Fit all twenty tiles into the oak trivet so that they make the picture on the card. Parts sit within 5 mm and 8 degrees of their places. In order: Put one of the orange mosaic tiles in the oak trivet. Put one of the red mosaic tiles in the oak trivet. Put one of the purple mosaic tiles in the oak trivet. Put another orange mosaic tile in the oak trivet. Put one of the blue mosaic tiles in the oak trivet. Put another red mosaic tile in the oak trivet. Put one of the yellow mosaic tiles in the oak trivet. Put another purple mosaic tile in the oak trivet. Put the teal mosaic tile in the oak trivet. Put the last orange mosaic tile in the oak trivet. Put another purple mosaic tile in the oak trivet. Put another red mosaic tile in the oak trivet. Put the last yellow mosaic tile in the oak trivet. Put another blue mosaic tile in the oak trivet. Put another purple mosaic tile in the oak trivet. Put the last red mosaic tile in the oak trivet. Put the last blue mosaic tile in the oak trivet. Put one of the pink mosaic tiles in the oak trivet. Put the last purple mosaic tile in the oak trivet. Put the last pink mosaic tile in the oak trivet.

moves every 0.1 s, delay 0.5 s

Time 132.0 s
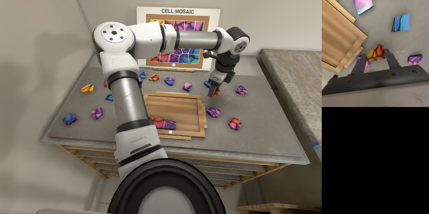C553 R553615361502600501567498574053e471545332 E505553

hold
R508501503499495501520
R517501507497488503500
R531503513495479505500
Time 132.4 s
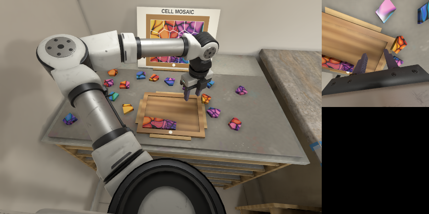C553 R529615354502600501590498544047e447546320 E505553

R540506518493473507500
R539508517494474507500
R532510513496479506500
R520508508498487503500
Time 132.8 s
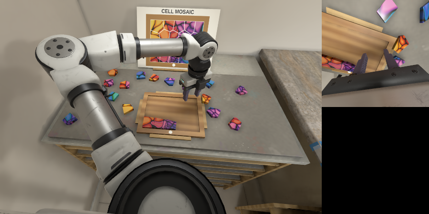C553 R531615354500600500588500547047e447546319 E505553

R510506504499493501500
hold
hold
hold
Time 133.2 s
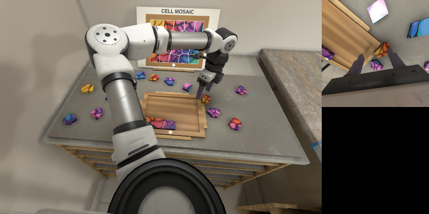C553 R547618361493599489565513575067e466546330 E505553

R500500501
hold
R500500500
hold
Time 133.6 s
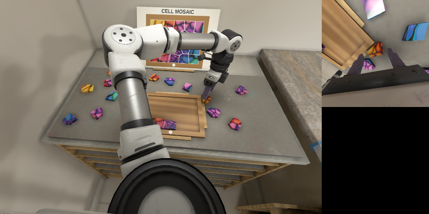C553 R551620363492599487557516581067e474548334 E505553

hold
R500500500500500501500
R500500499501500501500
R499504498
R498508498501499500500
R499509499501499501500
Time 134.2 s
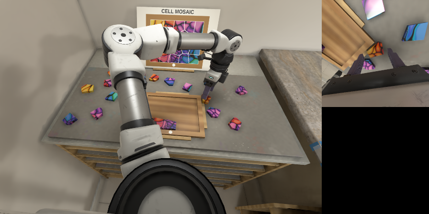C553 R551620363492599487557515581067e474548334 E505553

R500507500
R499507499
R498508499
R499507500
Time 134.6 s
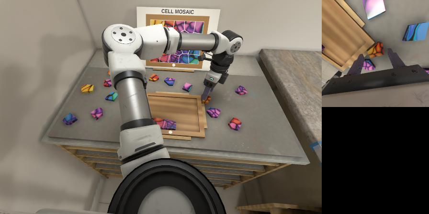C553 R551621362491599488557515581067e474547334 E505553

R500504500500500500481
hold
R500501499
hold
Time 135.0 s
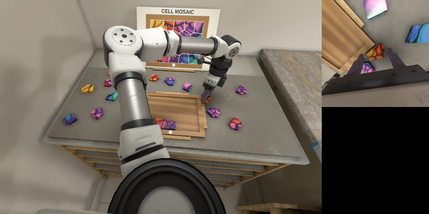C553 R550624362491599488556515581067e474548334 E505553

hold
hold
R500495500
R500489500500500500495
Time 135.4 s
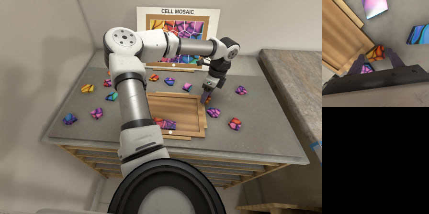C553 R550626362491599488556515581065e474549334 E505553

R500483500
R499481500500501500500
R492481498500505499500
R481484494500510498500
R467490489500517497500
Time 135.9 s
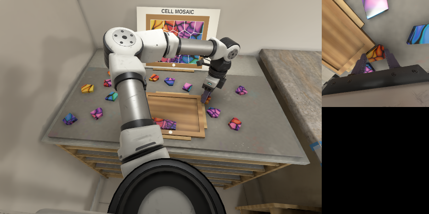C553 R550625362491599488556515581052e474549334 E505553

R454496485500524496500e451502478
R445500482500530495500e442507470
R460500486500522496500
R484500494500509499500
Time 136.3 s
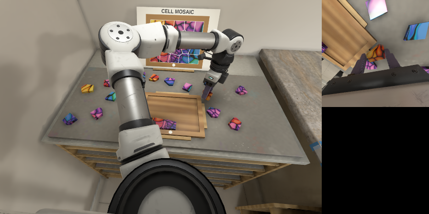C553 R549618361491599489559514579053e472545332 E505553

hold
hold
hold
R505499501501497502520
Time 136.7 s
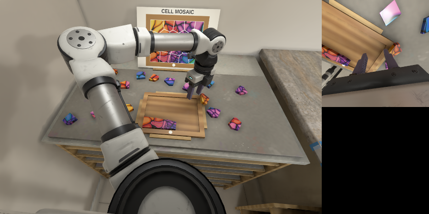C553 R530615355494600493583509555047e452545323 E505553

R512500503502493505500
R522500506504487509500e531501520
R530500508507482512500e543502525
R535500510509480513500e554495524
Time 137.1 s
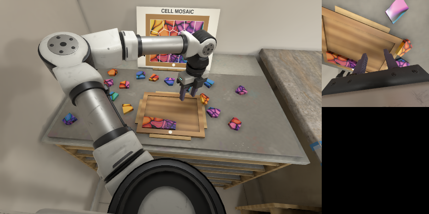C553 R526615354494600493587509548047e448545320 E505553

R536501510510479514500
R531505508509482512500
R523508506508487508500
R514508504505492505500
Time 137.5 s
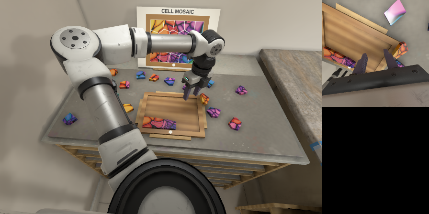C553 R531615355487599495581513557048e455544325 E505553

R507505502503496502500
R502503501
R500501500500500500500
hold
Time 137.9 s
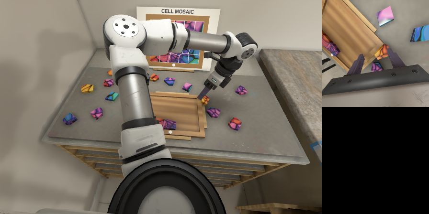C553 R546616359469595501557518580067e479542333 E505553

hold
hold
hold
hold
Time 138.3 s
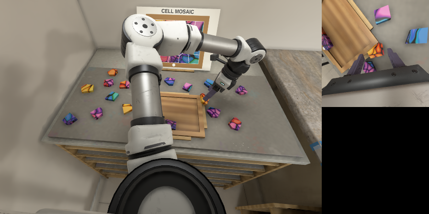C553 R550618360464593504550516585067e486543335 E505553

R499501500
R499502499
R499505499501500501500
R499507499
R499507499
R499506500
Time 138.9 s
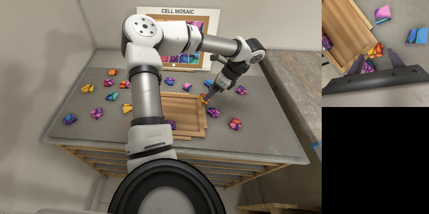C553 R550619360464593503550516585067e486543335 E505553

R498507500
R497508499
R498507499
R499504500500500500481
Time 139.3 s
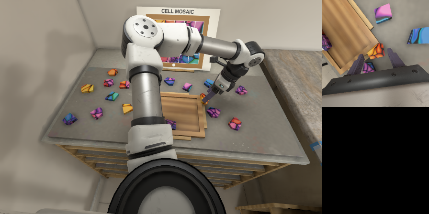C553 R549621360463593504550516585067e486544335 E505553

hold
R499500501
hold
hold
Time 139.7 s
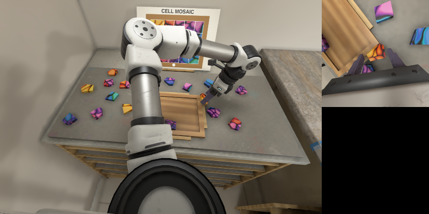C553 R548624359463593504550516585067e485545336 E505553

hold
R500495500
R500489500500500500495
R500483500
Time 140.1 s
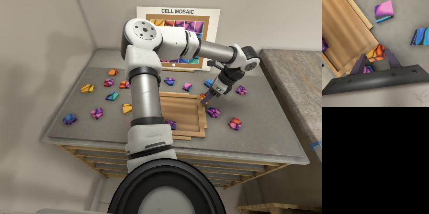C553 R548624360463593504550516585053e485545336 E505553

R499481500500501500500
R492483498498504499500
R482488494496509497500
R468494490493518495500
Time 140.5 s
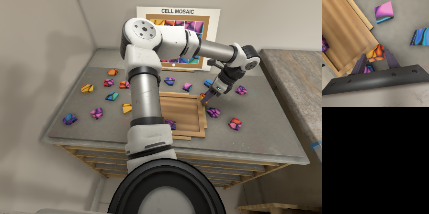C553 R548623360463593504550516585052e485545335 E505553

R455498487491525493500
R447500484490530492500e430507472
R443500482490533491500
R441500481491534490500
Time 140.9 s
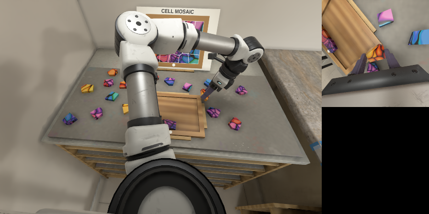C553 R546616359465594504554517583052e483541334 E505553

R441501481492534490500
R442505482494534491500
R445508483495533491500
R455510486497528493500
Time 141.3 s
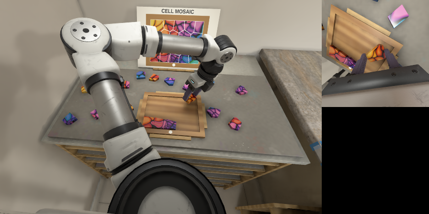C553 R526615353477597504583518553052e459540325 E505553

R466511489498521495500
R479509493499513497500
R490506497499506498500
R496503499
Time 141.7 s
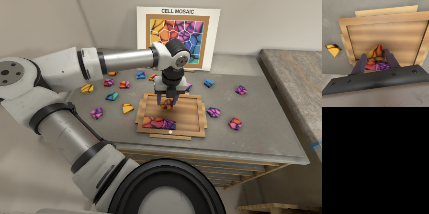C553 R500616345493600502600507504052e429548302 E505553

R499501500500501500500
hold
hold
hold
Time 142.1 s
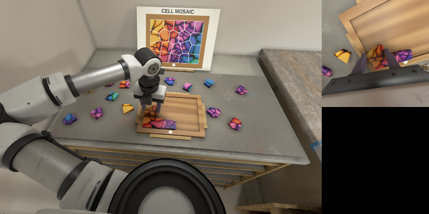C553 R488620341500600501597500477052e417557284 E505553

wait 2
R499501500
R499502500
R500504500
R501505500
R501505499
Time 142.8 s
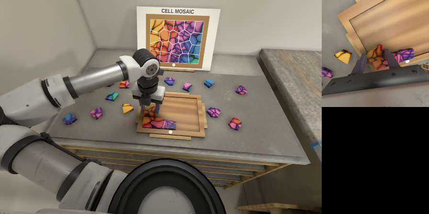C553 R487620341501600501597499475052e416558283 E505553

R501504498
R500504498
R500505499
R500505500
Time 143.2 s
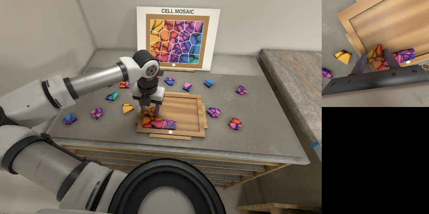C553 R487622341501600501597500475052e416558283 E505553

R500503500500500500510
R499501500500500500507
hold
R500500500
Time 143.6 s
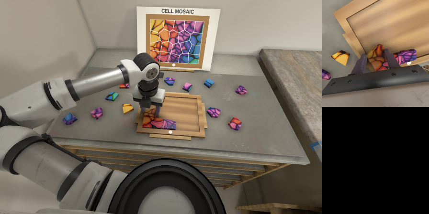C553 R487624340501600501597499475052e416559283 E505553

Re500503501
hold
hold
hold
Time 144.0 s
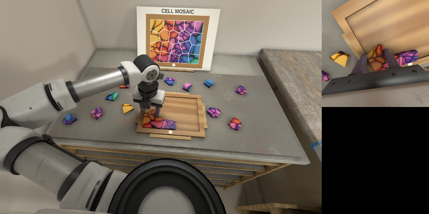C553 R487625340501600501597499475055e416560283 E505553

R500495500
R498488500500499500500
R491483499500497500500
R482481499500493500500
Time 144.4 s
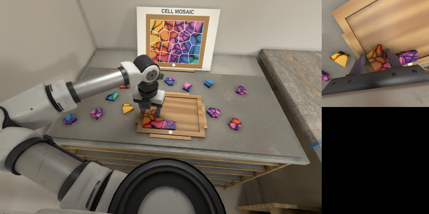C553 R487625340501600501597499475059e416561283 E505553

R469484498500488500500
R457488497500484500500
R447493496500480500500
R443498496500478500500
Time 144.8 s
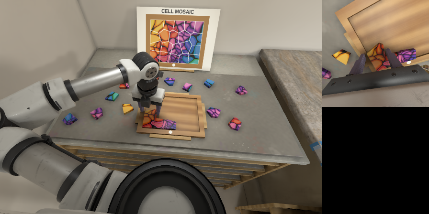C553 R486622340501600501597499476059e416559283 E505553

R441500496499477500500e495504464
R441500496499478501500
R441501495500478501500
R441501495500477500500
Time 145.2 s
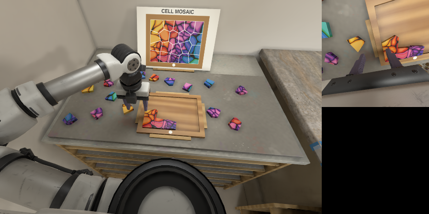C553 R471615339501600501600499496059e413556271 E505553

R441500496500477500500
R442501496500478501500
R443507496500479501500
R446513496500480501500
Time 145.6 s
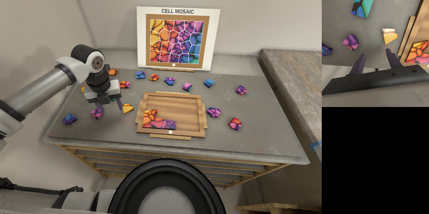C553 R445615337500600500596499529059e410557255 E505553

R455515497500483500500
R467513498500487500500
R480509499500492501500
R490505500500496501500
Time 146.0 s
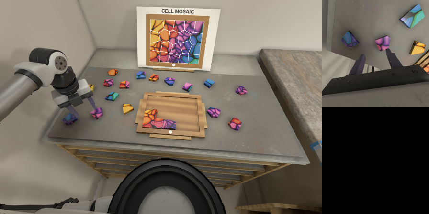C553 R420616335501600501580499560059e410557245 E505553

R496502500
hold
hold
hold
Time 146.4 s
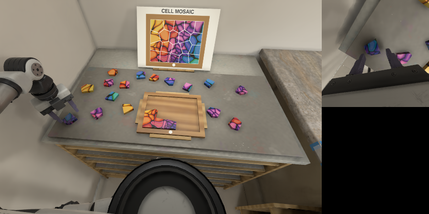C553 R402621334501600501564499577059e410560243 E505553

hold
hold
hold
R500504500
R499507500500500501500
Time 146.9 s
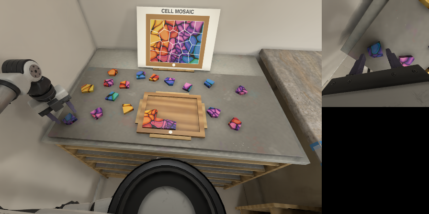C553 R400622334500600501563499578059e410561243 E505553

R500510500
R500510500
R500507500
R500504500500501500480
hold
R500500500500500500500
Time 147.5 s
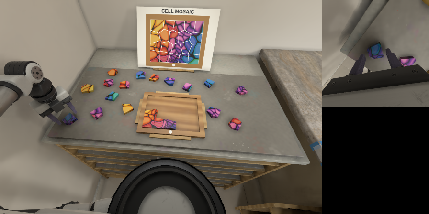C553 R400625334499600501563500578059e410562243 E505553

hold
R499500501
hold
R500500500
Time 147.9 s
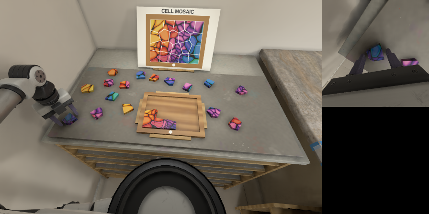C553 R400627334499600501563500577059e410563243 E505553

R500500500500500500495
hold
R500499500
R500495500
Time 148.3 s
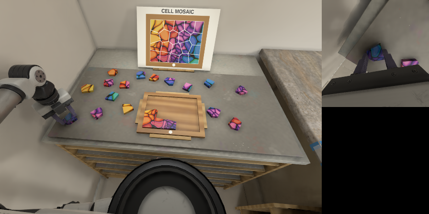C553 R400627334499600501563500578043e410563244 E505553

R502489500500501500500
R509484500500505500500e501495498
R518481500500511500500e501494497
R533480500500521500500e501492499
R546482499499529500500e501492500
R556488499499535499500
R562494499500538499500
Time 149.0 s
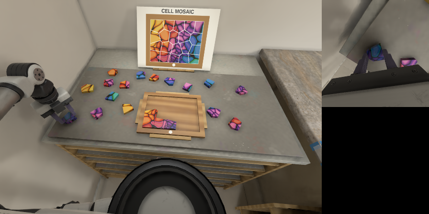C553 R400624334499600501564500577043e410562243 E505553

R564498499500539499500
R564500499499539499500
R563501498499539499500
R563501497500540499500
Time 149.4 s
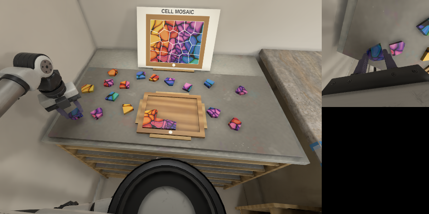C553 R414617334499600501583501556043e410559243 E505553

R564500495500540499500
R564500495500539499500
R563500495500539499500
R563500494500539499500
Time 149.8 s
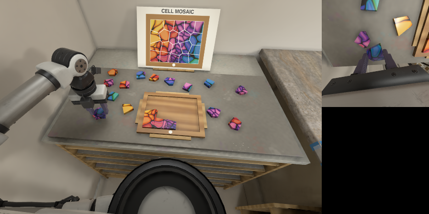C553 R444615333499600500600501494043e410558251 E505553

R563500493500539499500e513505553
R562501492500539500500
R561504492500538500500
R558508492500536499500
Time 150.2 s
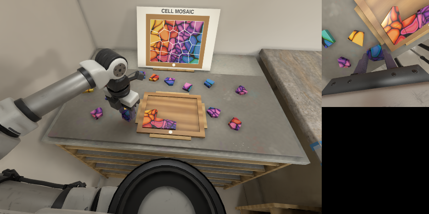C553 R469615331500600501583501444043e411558262 E505553

R548510493500529499500
R535511495500522499500
R521509497500514499500
R511505498500507500500
